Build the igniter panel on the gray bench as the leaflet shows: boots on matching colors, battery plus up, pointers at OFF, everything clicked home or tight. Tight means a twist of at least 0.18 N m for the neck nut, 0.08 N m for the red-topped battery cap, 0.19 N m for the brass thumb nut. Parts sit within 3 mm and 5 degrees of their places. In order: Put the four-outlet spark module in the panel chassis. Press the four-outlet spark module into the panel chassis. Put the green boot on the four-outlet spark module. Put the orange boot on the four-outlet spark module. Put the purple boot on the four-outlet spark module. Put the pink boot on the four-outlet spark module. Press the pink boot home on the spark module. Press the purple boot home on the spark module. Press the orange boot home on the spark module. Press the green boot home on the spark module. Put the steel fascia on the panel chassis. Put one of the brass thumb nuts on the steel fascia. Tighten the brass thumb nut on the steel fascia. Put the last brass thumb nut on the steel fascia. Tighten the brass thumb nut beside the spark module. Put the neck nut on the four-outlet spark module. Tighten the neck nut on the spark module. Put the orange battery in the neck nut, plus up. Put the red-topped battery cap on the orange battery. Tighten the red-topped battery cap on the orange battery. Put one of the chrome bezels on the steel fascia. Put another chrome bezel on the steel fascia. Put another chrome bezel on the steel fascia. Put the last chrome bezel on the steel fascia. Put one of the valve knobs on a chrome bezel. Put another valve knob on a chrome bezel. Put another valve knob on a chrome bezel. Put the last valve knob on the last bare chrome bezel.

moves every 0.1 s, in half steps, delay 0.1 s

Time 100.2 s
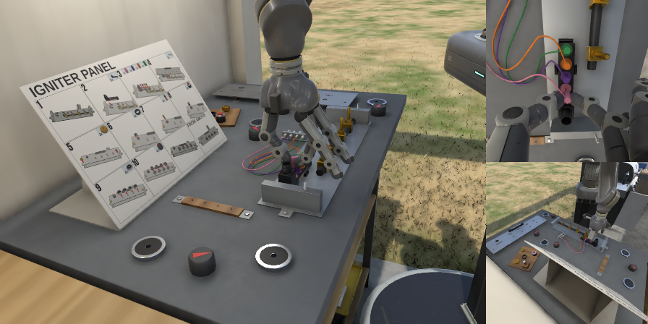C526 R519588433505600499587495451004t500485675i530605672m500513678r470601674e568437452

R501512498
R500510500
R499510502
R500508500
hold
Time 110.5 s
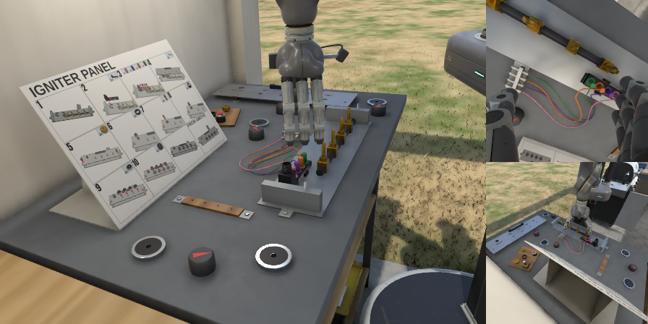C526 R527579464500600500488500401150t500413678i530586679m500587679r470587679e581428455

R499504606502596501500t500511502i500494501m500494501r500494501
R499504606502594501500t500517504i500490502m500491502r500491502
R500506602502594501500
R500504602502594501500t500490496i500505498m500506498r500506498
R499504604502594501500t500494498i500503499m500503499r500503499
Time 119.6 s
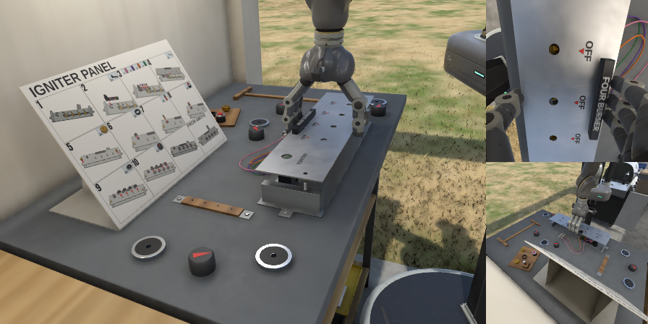C526 R540582461497600501410497544123t500424677i530570678m500570679r470570679e584427436

R500500500
R498502499
R500502500
R500504500
R500504500
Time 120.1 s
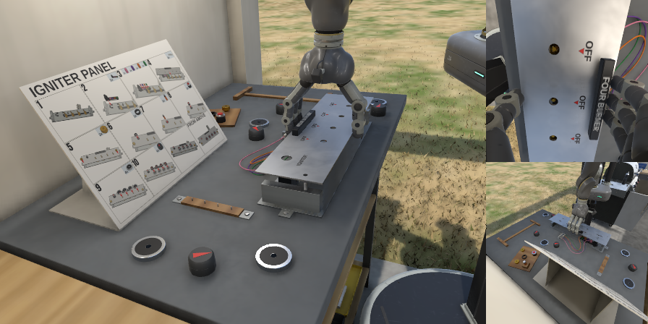C526 R540583461497600501410497544123t500424677i530570678m500570679r470570679e584427436

R500504500
R502502501
hold
hold
hold
R500498500501500498500
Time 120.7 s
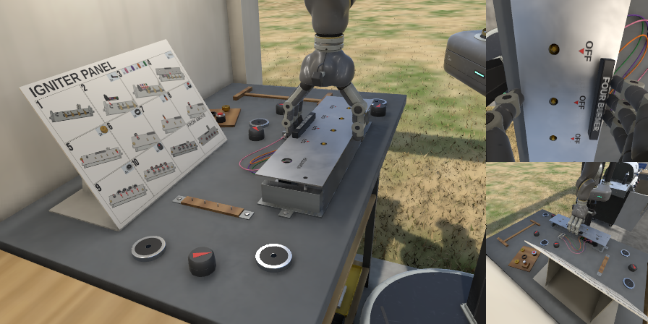C526 R540584461497600501410497544123t500424677i530570678m500570679r470570679e582428437

hold
hold
R502498501
R502500501
R500504500
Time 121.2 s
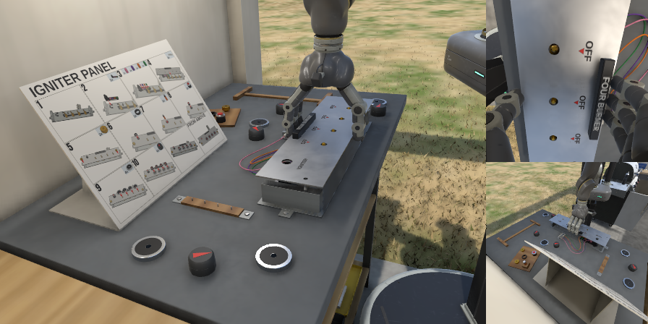C526 R540585461498600501410498544123t500424677i530570678m500570679r470570679e582428436

R500506500
R500508500
R499510502
R499512502
R500510500
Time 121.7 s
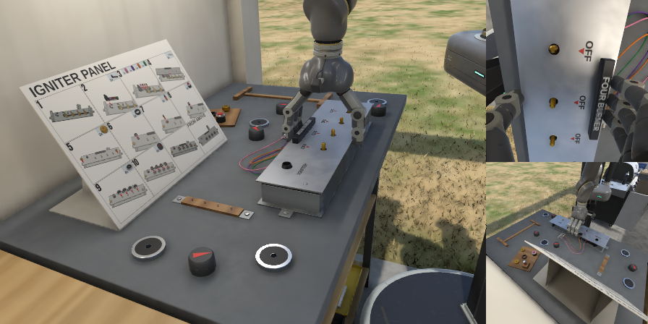C526 R540588461498600501410498544123t500424677i530570678m500570679r470570679e579430437

R500506500
R502502501
R502500501
hold
hold
R500502500498500499500t500533502i500486502m500482501r500484501
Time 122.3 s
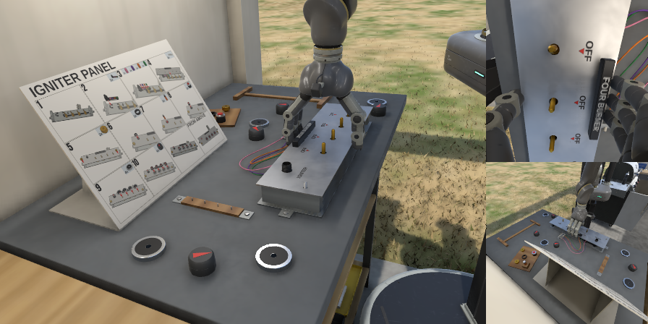C526 R540590461498600501410498544123t500424677i530570678m500570679r470570679e577431438

Rt500522504i500498501m500492502r500503501
Rt500497502i500527496m500502502r500529494
R500502500t500486500i500539489m500515500r500539489
Rt500482498i500539485m500512500r500538485
Rt500487498i500525487m500512499r500528484
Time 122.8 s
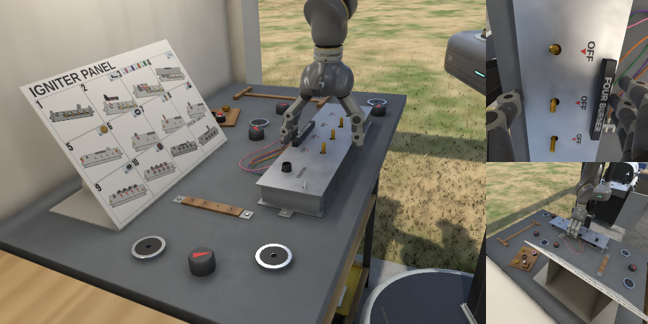C526 R540590461498600500410498544132t500421678i530593676m500576680r470594675e576431439

Ri500515490m500508499r500518487
Rt500498499i500511491m500505499
Ri500507494
R500484500t500508500m500492500
R499458502t500511500m500488500
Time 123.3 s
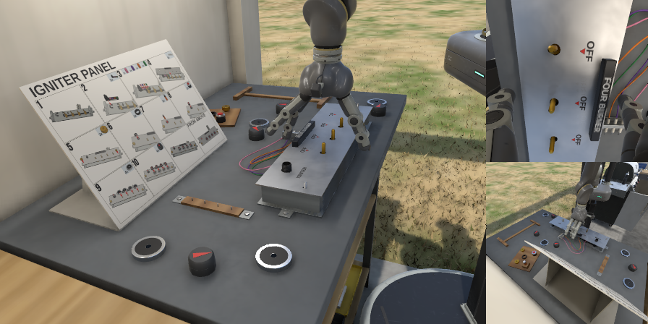C526 R540590461498600500410498544152t500408676i530623659m500591678r470624658e576431439

R495442511502492501500t500511499m500489499
R487440523502482499500t500509499m500490499
R472454544501468498500t500507499m500490499
R460474569501452498500t500507500m500488500
R448490589501440498500t500507500m500488500
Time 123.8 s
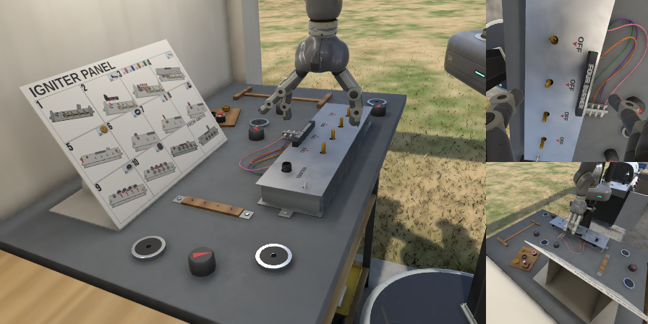C526 R537577466498600501405498531127t500422676i530625657m500573678r470624657e586425439

R440498601501432498500t500507500m500487500
R438500607501426498500t500507500m500488500e451530558
R438500608500424500500t500508500m500488500
R436500606500424500500t500508499m500488500
R438500607502426501500t500509500m500488500
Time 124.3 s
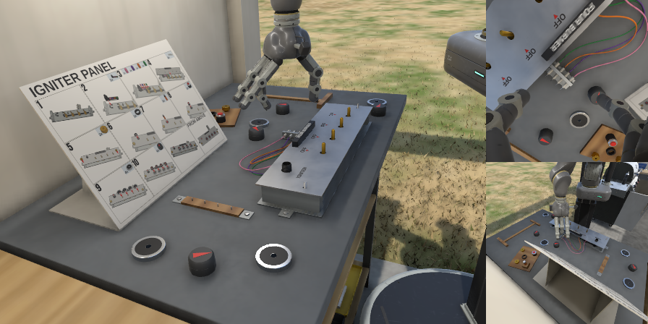C526 R521575493500600500406500465100t500432676i530625657m500555678r470624657e575432455

R438500607501426502500t500510500m500488500
R436500606499426502500t500510500m500488500
R434500605500428500500t500510500m500488500
R430500604502430501500t500510500m500488500
R429500595501440502500t500511500m500495500
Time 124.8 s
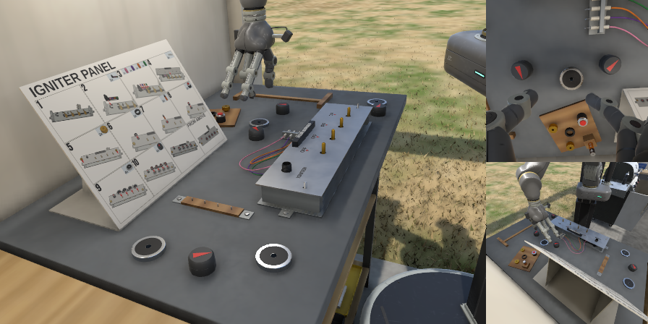C526 R504575523501600499452500412069t500445676i530625657m500537678r470624657e566445477

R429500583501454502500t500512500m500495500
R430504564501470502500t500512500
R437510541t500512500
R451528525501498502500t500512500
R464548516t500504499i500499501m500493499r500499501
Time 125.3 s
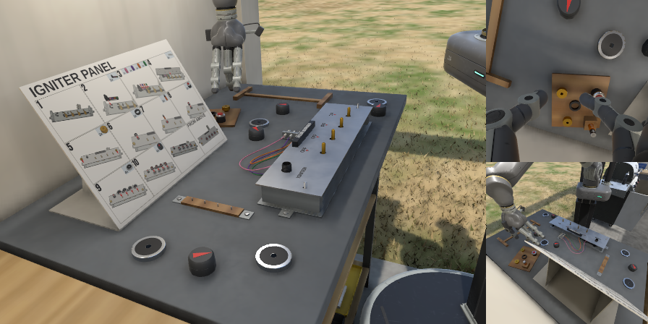C526 R485577544501600499489499401046t500460676i530625657m500529678r470624657e557466492

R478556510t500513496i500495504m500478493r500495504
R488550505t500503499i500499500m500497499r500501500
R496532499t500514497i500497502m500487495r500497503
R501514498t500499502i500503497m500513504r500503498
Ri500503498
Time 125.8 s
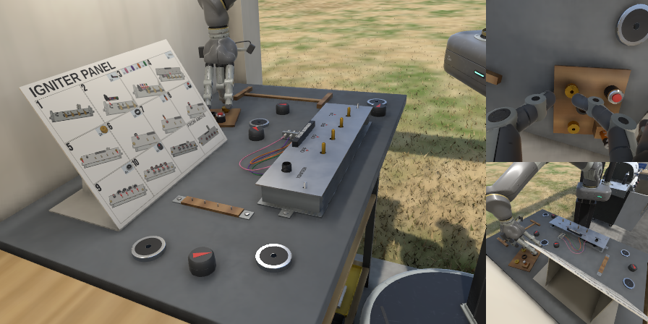C526 R479589546500600500489500401023t500471674i530622659m500518675r470623658e552478495

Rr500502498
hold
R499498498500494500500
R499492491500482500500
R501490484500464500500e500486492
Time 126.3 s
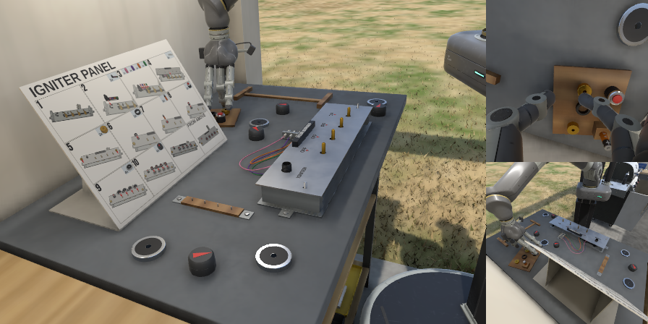C526 R479589546500600500490500400034t500470676i530625657m500528678r470624657e553478495

R501492477500448500500
R500496473500444500500
R499500475500448500500
R500502481500458500500
R500508487500472500500
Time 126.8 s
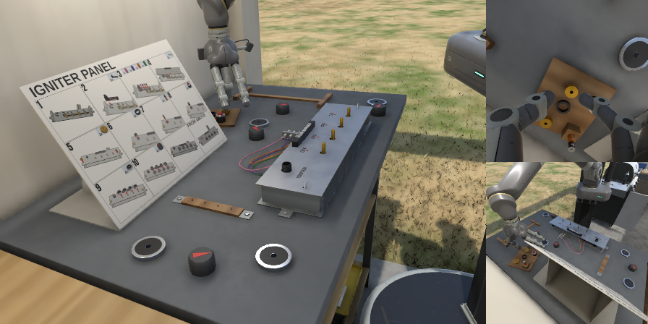C526 R479588540500600500535500406035t500470676i530625657m500528678r470625657e554473494

R500510494500486500500
hold
R501502498
R501500498500500500500
hold
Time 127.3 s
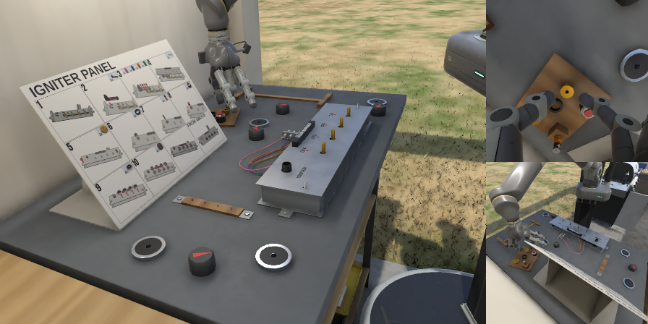C526 R479589538500600500547500412035t500470676i530625657m500528678r470625657e554473494

R500504500
R500510500
R500518500501500498500
R500524500
R500524500
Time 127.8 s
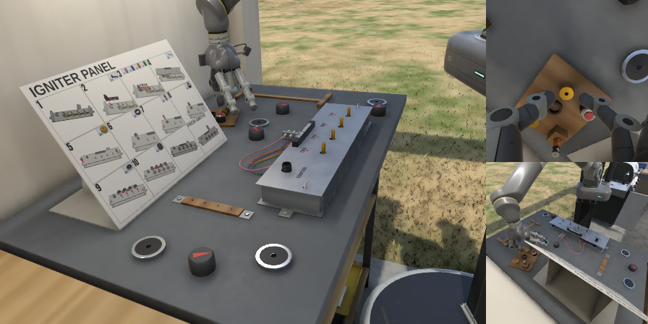C526 R479591538500600500548500412035t500470676i530625657m500528678r470625657e554475494

R502516501
R502508501
hold
hold
hold
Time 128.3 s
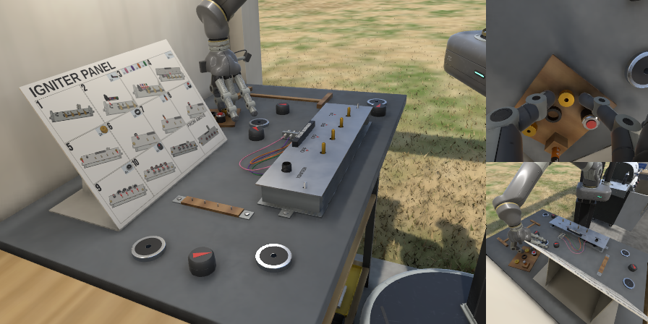C526 R479595538501600500548500412035t500470676i530625657m500528678r470625657e553477495

Rt500509500m500491500
Rt500503499m500495499
Rt500512496i500497503m500482494r500495504
Rt500505500i500499500m500495500r500501500
Rt500499501i500500499m500501501r500501499
Rt500509497i500499501m500487495r500499501
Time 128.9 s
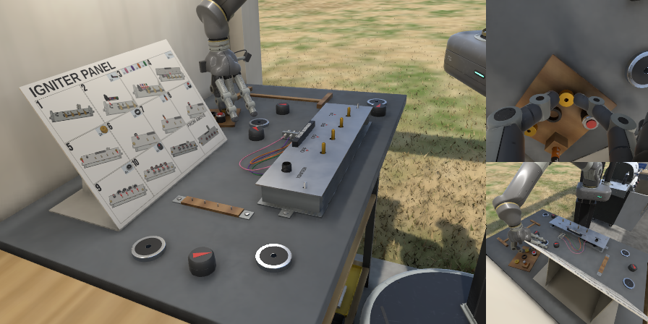C526 R479595538501600500548500412020t500476675i530622659m500520677r470623658e553477495

Rt500519492i500494505m500470486r500493506
Rt500526488m500462479
Ri500492506m500464481r500492506
Rt500526488i500492506m500463480r500492506
Ri500492505r500492506
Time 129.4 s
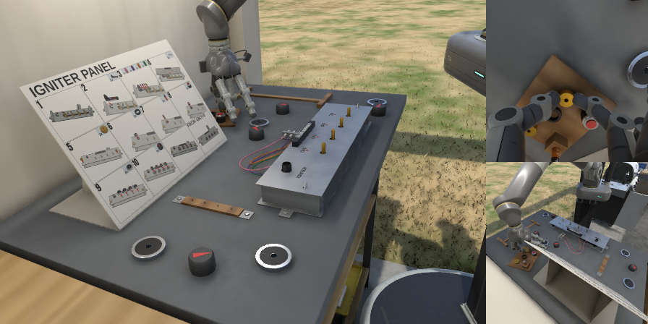C526 R479595538501600500548500412016t500478674i530616664m500518676r470616664e553477495

Ri500492505r500492505
R500496500t500525489i500492505r500492505
R500488500i500492505r500492505
R502474499i500492505r500492505
R509460497i500491504r500493504
